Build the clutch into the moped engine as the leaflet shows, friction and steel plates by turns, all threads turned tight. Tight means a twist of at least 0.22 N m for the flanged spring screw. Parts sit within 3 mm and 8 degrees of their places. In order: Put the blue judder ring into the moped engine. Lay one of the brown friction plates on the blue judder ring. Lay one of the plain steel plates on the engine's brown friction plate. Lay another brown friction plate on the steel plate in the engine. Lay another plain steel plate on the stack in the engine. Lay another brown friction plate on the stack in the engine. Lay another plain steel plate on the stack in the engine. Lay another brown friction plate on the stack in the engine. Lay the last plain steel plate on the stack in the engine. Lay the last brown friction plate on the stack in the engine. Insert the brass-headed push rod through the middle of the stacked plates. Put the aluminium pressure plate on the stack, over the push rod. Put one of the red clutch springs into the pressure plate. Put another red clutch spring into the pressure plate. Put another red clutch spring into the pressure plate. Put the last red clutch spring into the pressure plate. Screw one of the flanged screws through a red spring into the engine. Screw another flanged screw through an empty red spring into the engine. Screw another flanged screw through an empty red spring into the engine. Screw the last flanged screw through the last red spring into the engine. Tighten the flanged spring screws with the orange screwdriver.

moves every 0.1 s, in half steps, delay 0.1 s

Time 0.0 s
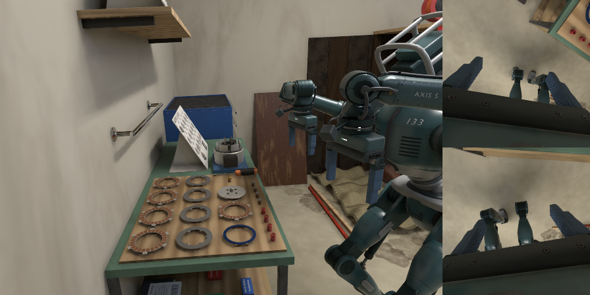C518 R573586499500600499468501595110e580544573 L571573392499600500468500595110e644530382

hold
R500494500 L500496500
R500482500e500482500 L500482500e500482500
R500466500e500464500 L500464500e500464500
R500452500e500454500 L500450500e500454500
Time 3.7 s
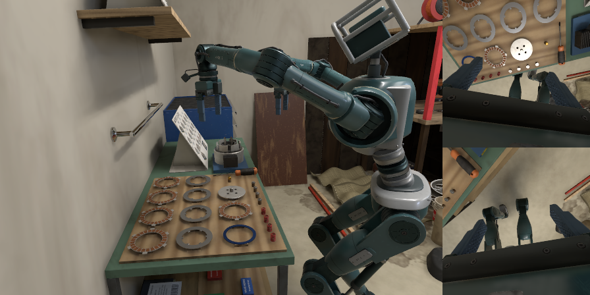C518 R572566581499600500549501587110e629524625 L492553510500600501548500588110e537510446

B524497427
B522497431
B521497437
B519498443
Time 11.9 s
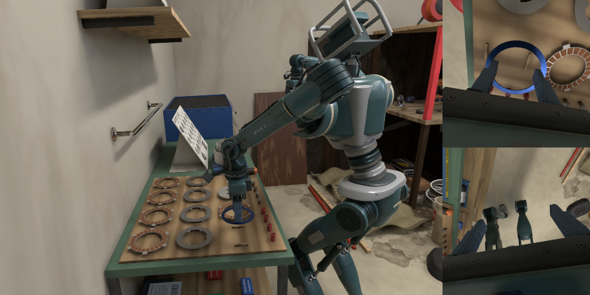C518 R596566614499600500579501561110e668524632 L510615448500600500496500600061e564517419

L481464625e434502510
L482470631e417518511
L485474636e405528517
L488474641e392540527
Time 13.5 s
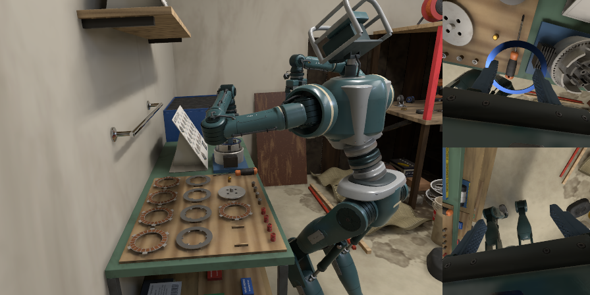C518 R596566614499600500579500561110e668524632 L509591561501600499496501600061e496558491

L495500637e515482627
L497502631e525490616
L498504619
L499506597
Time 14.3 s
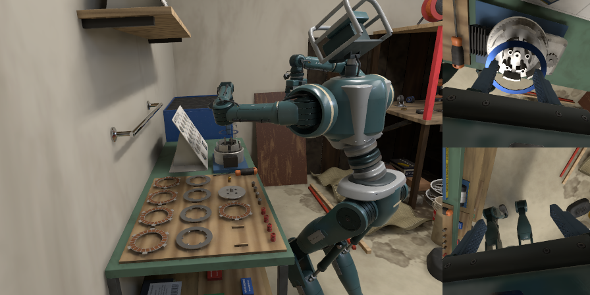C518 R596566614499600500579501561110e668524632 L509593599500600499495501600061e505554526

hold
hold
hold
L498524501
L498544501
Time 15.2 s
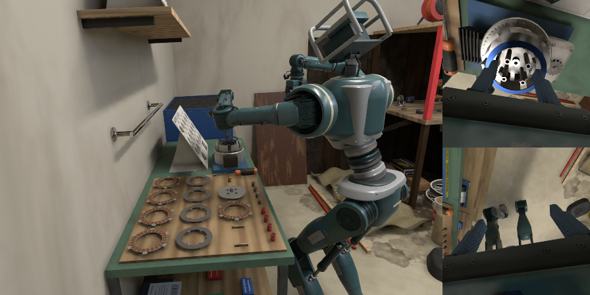C518 R596566614499600500579501561110e669524632 L508604599500600500496500600061e505560525

L500510500
hold
L500500500
L500500500500500500490
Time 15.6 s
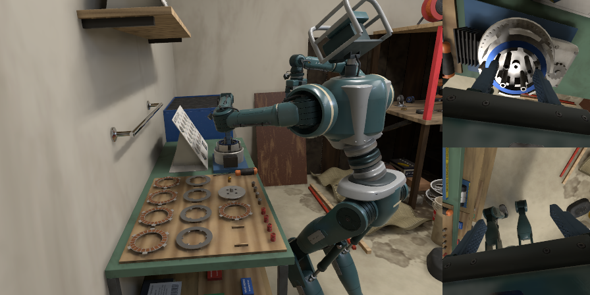C518 R596566614499600500579501561110e669524632 L508606599500600500496500600061e505560524

L500500500500500500490
hold
L500500500500500500503
hold
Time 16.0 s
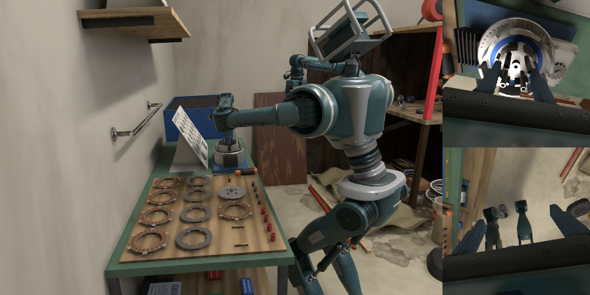C518 R596566614499600500579501561110e669524632 L508606599500600500496500600051e505560524

hold
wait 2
L500468500500500500493
L500440493
L503440458e479470462
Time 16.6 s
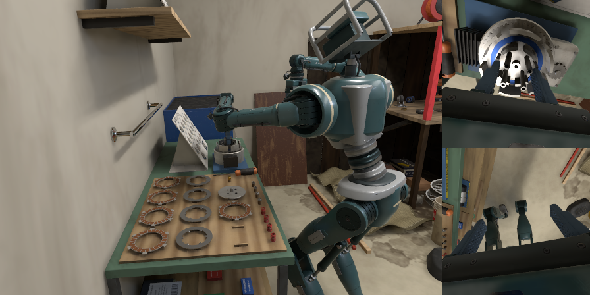C518 R596566614499600500579501561110e668524632 L508604599500600500496500600054e505559525

L501462415
L499480383
L502498370
L503510364
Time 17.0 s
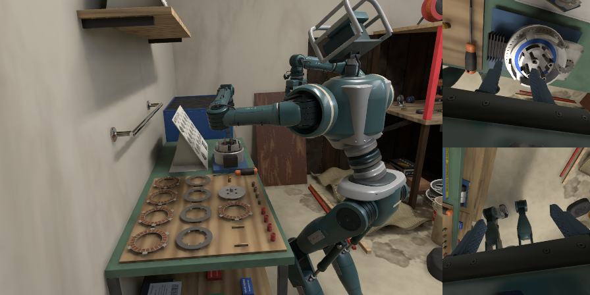C518 R596566614499600500579501561110e669524632 L508594580499600501496499600047e497557504

L504516361
L502522362
L503528364
L502532367
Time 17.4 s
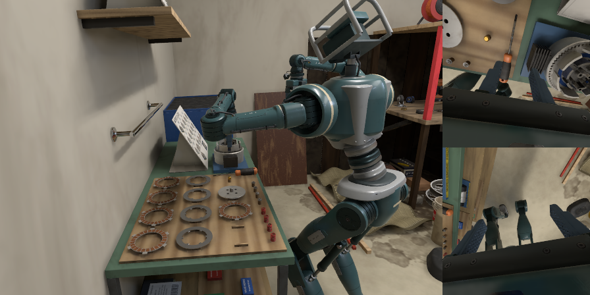C518 R596566614499600500579501561110e669524633 L509597555499600501496499600047e496557482

L499534369
L495534369
L492532369
L492532369
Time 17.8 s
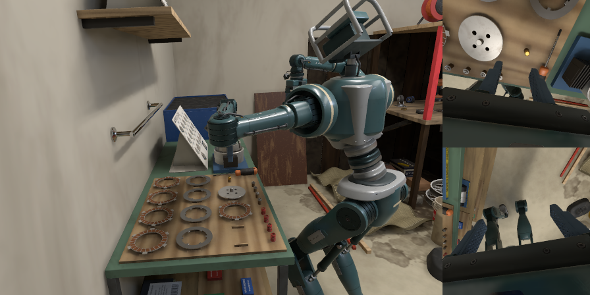C518 R596566614499600500579501561110e669524632 L508605523500600500496500600047e509549445

L491532367e600444389
L493532363
L500530363
L514528374
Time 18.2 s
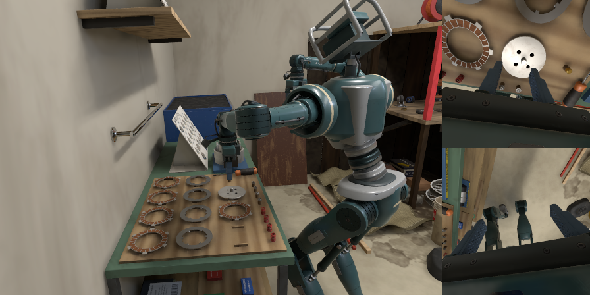C518 R596566614499600500579501561110e668524632 L507612495500600501496499600047e532537424

L525526393e598458461
L520530422e567476475
L509530450e535490488
L500520474
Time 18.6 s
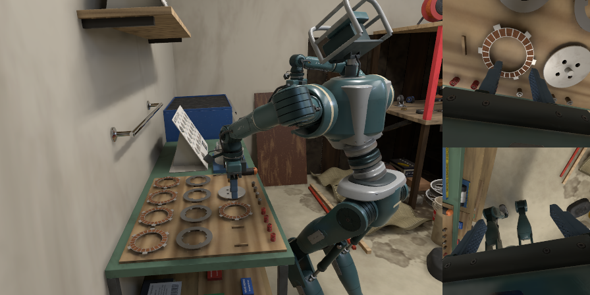C518 R596566614499600500579501561110e668524632 L510618476500600501495499600047e546531418

hold
hold
hold
L501520502
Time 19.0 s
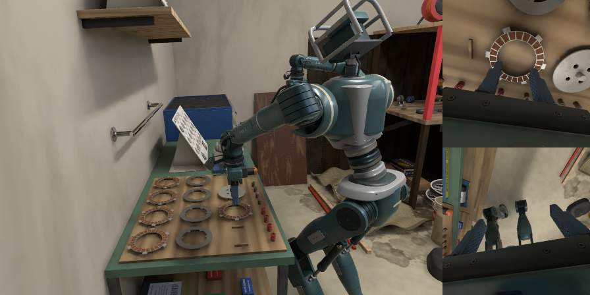C518 R596566614499600500579501561110e668524632 L510620473500600500495500600047e548530418

L499538503
L498542501
L499536498
L502528499
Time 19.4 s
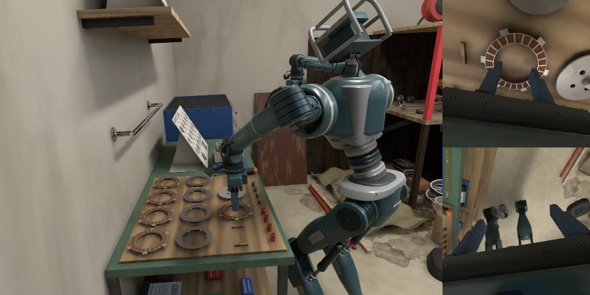C518 R596566614499600500579501561110e668524632 L510628473500600500495500600047e543532419

L501520502
L500510500
hold
hold
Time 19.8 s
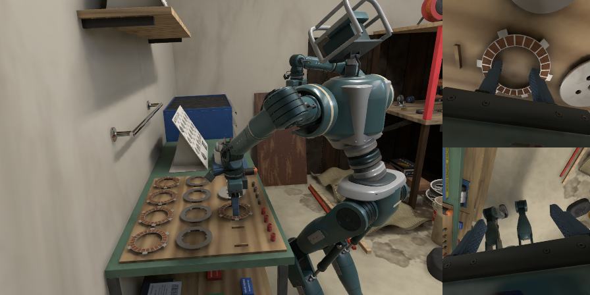C518 R596566614499600500579501561110e669524632 L510631473500600500495500600047e541532420

L500500500
L500500500500500500515
hold
hold
hold
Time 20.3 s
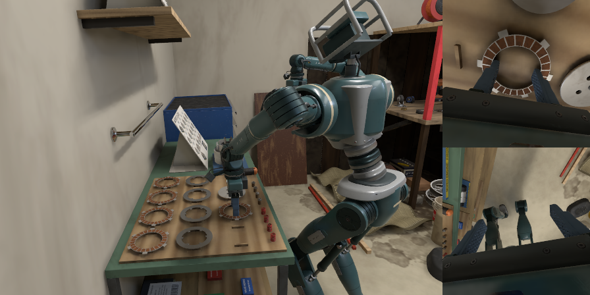C518 R596566614499600500579501561110e668524632 L510631473500600500495500600059e541532420

L498498501
L493484500
L486466499
L484444508e519498493
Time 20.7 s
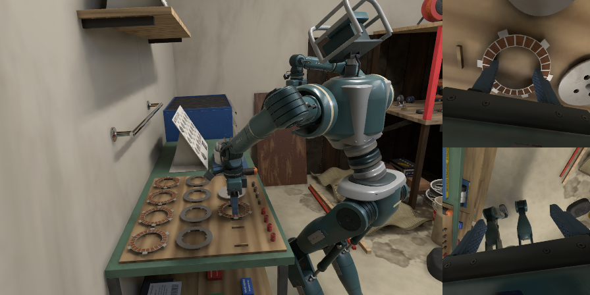C518 R596566614499600500579501561110e668524632 L509627473500600500495500600059e543532420

L485430526e511504495
L489430563
L493438599
L496450623
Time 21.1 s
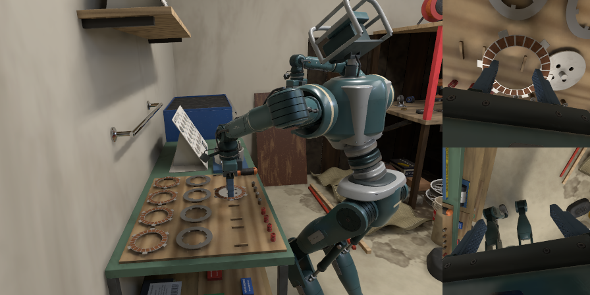C518 R596566614499600500579501561110e668524632 L507614482500600500495500600059e542533419

L499460632
L505464633
L510464630
L512464626
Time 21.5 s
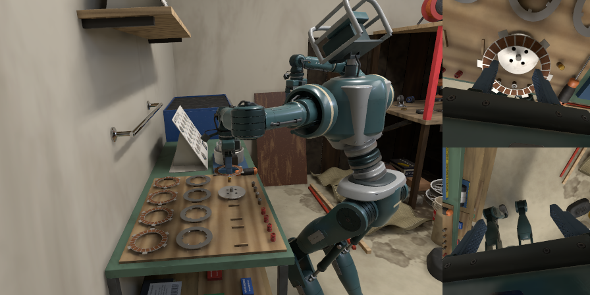C518 R596566614499600500579501561110e668524632 L507605509500600500495500600059e520542433

L511464625
L508466624e431540632
L504468624
L501470627
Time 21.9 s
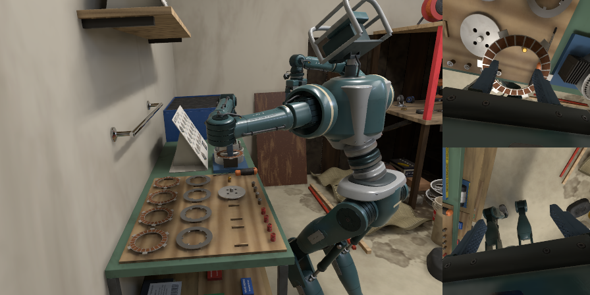C518 R596566614499600500579500561110e668524632 L509597539500600500495500600059e499555466

L500478629
L500486629
L498492630e501498631
L498498630e510480623
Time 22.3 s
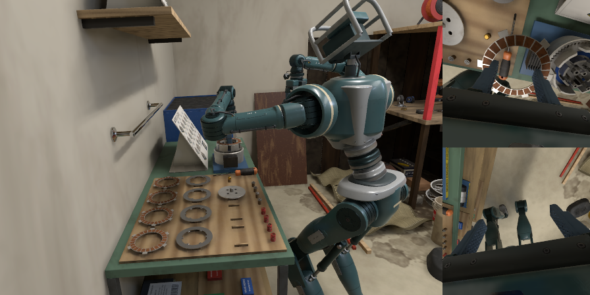C518 R596566614499600500579500561110e668524632 L509593563500600499495501600059e496558489

L498500630e519476615
L499502620
L497504605
L496510578
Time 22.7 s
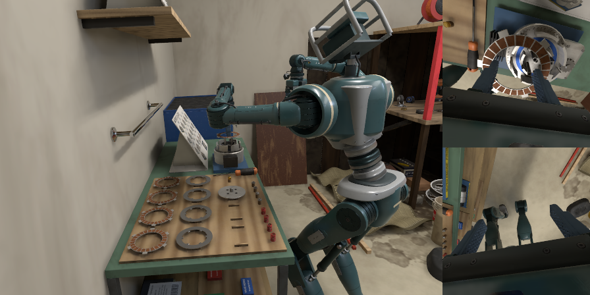C518 R596566614499600500579501561110e668524632 L509593592500600499495501600059e502554519

L498516550
L497514525
hold
hold
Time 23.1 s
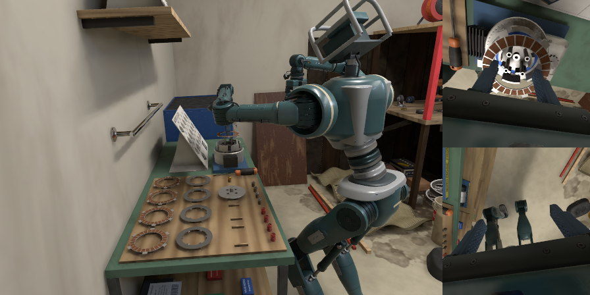C518 R596566614499600500579501561110e668524632 L508595599500600500495500600059e505554525

hold
L500520500
L500538500
L499542498
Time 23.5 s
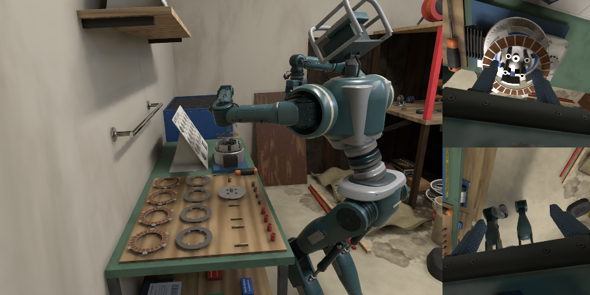C518 R596566614499600500579501561110e668524632 L508599599500600500496500600059e505556525

L500534500
L502528499
L500520500
hold
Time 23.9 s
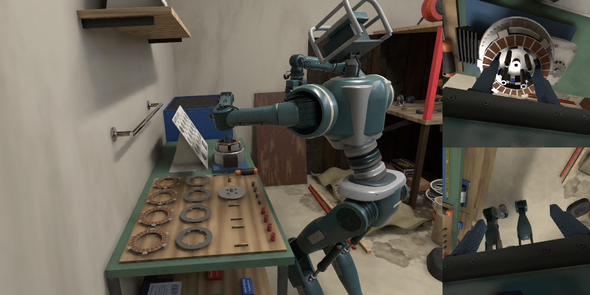C518 R596566614499600500579501561110e668524632 L508605599500600500496500600059e505559525

L500502500
hold
L500500500500498500490
L500500500500498500490
hold
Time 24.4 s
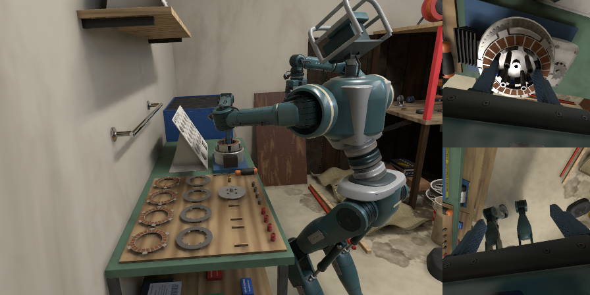C518 R596566614499600500579501561110e668524632 L508606599500600500495500600055e505559524

L500500500500500500504
hold
hold
hold
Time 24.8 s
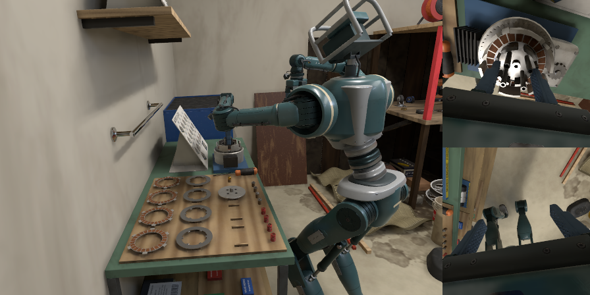C518 R596566614499600500579501561110e668524632 L508606599500600500495500600053e505559524

hold
L500472500500500500491
L497446495
L483442473e485470476
L464456445e474474446
